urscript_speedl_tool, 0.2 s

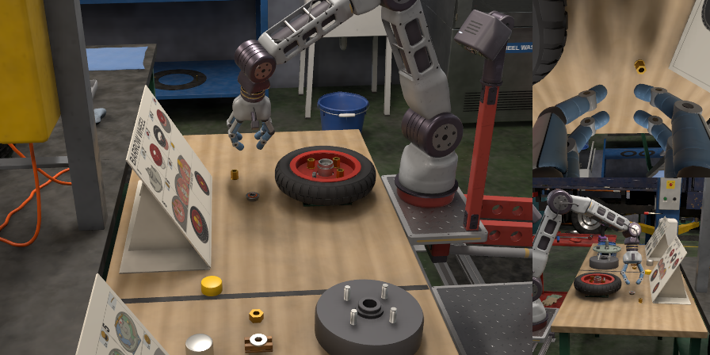R -52 756 1670, -8 94 33, -99 -3 -15, 31, tips 19 -24 146, 18 23 146, -18 23 147, -18 -23 147. Base. Camera 866, 0 46 89, 100 1 0

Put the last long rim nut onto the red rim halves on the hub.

speedl(in_tool([-0.011, 0.124, 0.143, -0.37, -0.29, -1.14]), a=5)
rq_move(193)
set_thumb([0.000, 0.000, 0.000])
set_index([0.000, 0.000, 0.000])
set_middle([0.000, 0.000, 0.000])
set_ring([0.000, 0.000, 0.000])
set_base([0.000, 0.000, 0.00])
